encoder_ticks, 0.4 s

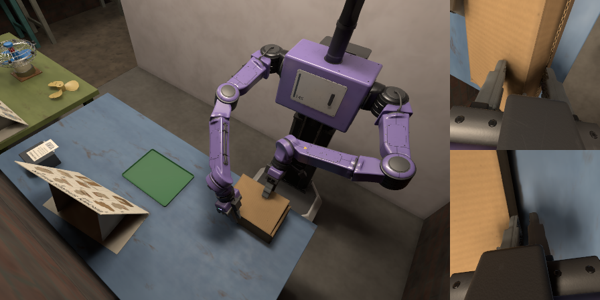R joints 83 12 75 48 -44 -72 -42, 632 -33 78, 0 38 -93, 100 1 1, 14. L joints 83 26 80 111 -97 -95 30, 476 21 116, 41 0 -91, -91 0 -41, 51. Torso joints 774. Base. Camera 1029 174 1017, -53 -36 -77, -58 81 2
2991,2183,2900,2598,1545,1233,1569,14,2989,2343,2956,3307,943,965,2386,51,774,0,0,2048

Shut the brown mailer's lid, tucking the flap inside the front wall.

2991,2182,2900,2596,1546,1231,1569,14,2976,2323,2998,3192,1157,961,2251,54,774,0,0,2048
